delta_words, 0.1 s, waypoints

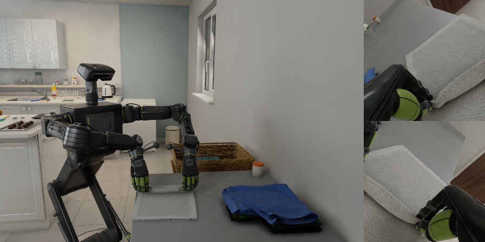R -160 534 1071, 11 99 0, 27 -3 -96, 0, tips 16 37 125, 22 51 126, 4 53 124, -12 47 122, -27 48 110. L 22 536 1085, -5 100 0, -3 0 100, 1, tips 13 -34 125, 21 -49 125, 3 -50 126, -13 -47 122, -28 -49 109. Base. Camera 1369, 0 20 98, 100 -1 0

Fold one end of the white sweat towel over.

R near 2 tipaway 0 close 1t502524488i498490495m500501499r499509501l497509501 L near 2 close 1t505473487i499508495m501502497r500490501l499491501 B500500500
